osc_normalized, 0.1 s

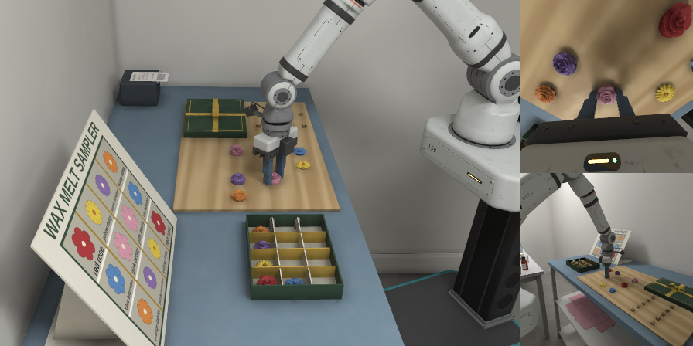R 594 -103 25, -1 0 -100, -90 -43 1, 35. Base. Camera 1108 925 721, -36 -78 -51, -92 40 4

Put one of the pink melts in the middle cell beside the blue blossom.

[0.003, 0.011, 0.048, 0.000, 0.000, 0.000, 0.41, 0.000, 0.000, 0.000]
